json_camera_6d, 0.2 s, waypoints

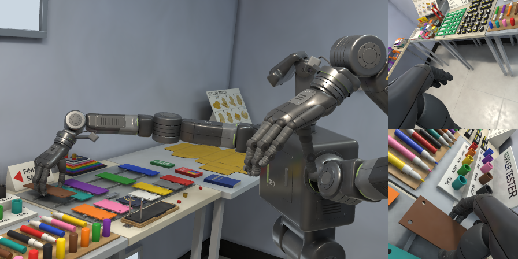R -446 183 1511, -9 98 19, -51 11 -85, 54, tips 15 12 124, 23 81 125, 6 80 125, -10 40 63, -21 39 57. L 148 62 819, -10 98 19, 95 3 32, 96, tips 15 12 123, 21 -106 124, 4 -106 125, -13 -107 122, -28 -104 102. Base. Camera 556, 10 -98 -19
{"right": {"position": [-0.446, 0.183, 1.511], "rotation": [0.853, 0.177, -0.492, -0.514, 0.115, -0.850], "gripper": 0.054, "thumb": [0.015, 0.012, 0.124], "index": [0.023, 0.081, 0.125], "middle": [0.006, 0.080, 0.125], "ring": [-0.010, 0.040, 0.063], "little": [-0.021, 0.039, 0.057]}, "left": {"position": [0.148, 0.062, 0.819], "rotation": [-0.309, -0.213, 0.927, 0.946, 0.029, 0.322], "gripper": 0.096, "thumb": [0.015, 0.012, 0.123], "index": [0.021, -0.106, 0.124], "middle": [0.004, -0.106, 0.125], "ring": [-0.013, -0.107, 0.122], "little": [-0.028, -0.104, 0.102]}, "base": [0.000, 0.000, 0.000]}

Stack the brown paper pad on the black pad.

{"right": {"position": [-0.440, 0.129, 1.501], "rotation": [0.782, 0.190, -0.594, -0.617, 0.093, -0.782], "gripper": 0.038, "thumb": [0.016, 0.025, 0.123], "index": [0.023, 0.073, 0.125], "middle": [0.006, 0.071, 0.124], "ring": [-0.010, 0.040, 0.061], "little": [-0.021, 0.040, 0.055]}, "left": {"position": [0.148, 0.062, 0.819], "rotation": [-0.309, -0.213, 0.927, 0.946, 0.031, 0.322], "gripper": 0.096, "thumb": [0.015, 0.012, 0.123], "index": [0.021, -0.106, 0.124], "middle": [0.004, -0.106, 0.125], "ring": [-0.013, -0.107, 0.122], "little": [-0.028, -0.104, 0.102]}, "base": [0.000, 0.000, 0.000]}
